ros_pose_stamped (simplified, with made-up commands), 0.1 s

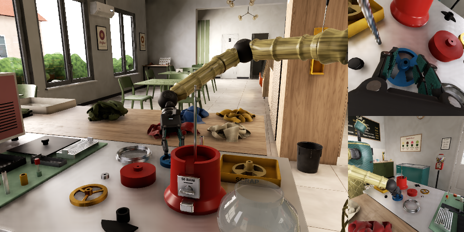R 719 -402 56, 4 71 -71, 100 -6 0, 48. Base. Camera 903 513 415, -19 -95 -24, -98 20 -2
pose: {position: {x: 0.7187, y: -0.4020, z: 0.0561}, orientation: {x: -0.673, y: -0.633, z: -0.278, w: 0.263}}
gripper: {position: 0.0478}
base: {forward: 0.0000, left: 0.0000, turn_left: 0.000}

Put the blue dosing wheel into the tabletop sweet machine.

pose: {position: {x: 0.7192, y: -0.3966, z: 0.0518}, orientation: {x: -0.673, y: -0.633, z: -0.279, w: 0.263}}
base: {forward: 0.0001, left: 0.0001, turn_left: 0.000}
